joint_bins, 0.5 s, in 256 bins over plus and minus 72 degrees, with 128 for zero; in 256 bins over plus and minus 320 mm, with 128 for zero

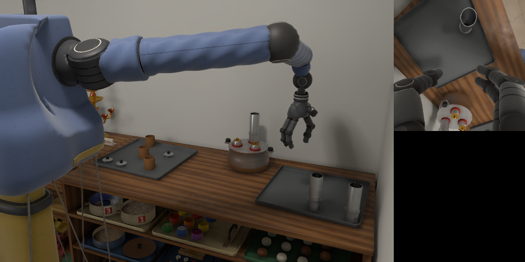R joints 114 69 -127 81 -75 10 -46, 716 -749 255, 2 0 -100, -83 55 -1, 74, tips 0 -49 177, 15 47 178, -15 48 178. Torso joints 816. Base. Camera -838 -1066 823, 84 43 -32, 46 -89 -1

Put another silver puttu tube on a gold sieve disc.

130 142 123 125 129 123 111 124 128 128 128 128 128 128 128 128 128 128 128 128 128
